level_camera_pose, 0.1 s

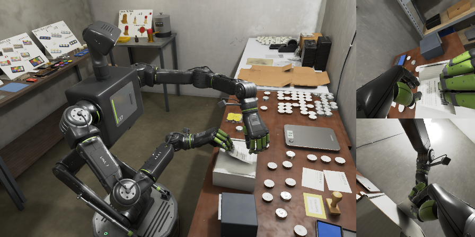R 152 641 785, 83 50 -26, 52 -85 2, 0, tips 15 41 124, 20 53 125, 4 51 125, -13 47 121, -28 49 109. L 228 638 755, 0 100 1, -21 -1 98, 14, tips 15 -32 124, 21 -61 125, 4 -62 125, -13 -62 122, -28 -64 109. Base. Camera 761, -4 54 84, 100 8 0
R538660446583550474552415502000t500500500i500500500m500500500r500500500l500500500 L557660439500600501479499598014t500500500i500500500m500500500r500500500l500500500 B500500500

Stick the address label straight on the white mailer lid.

R537663447583550474552415502000t499509497i500495498m500496498r500501500l500501500 L555665440500600501479499598014l500499500
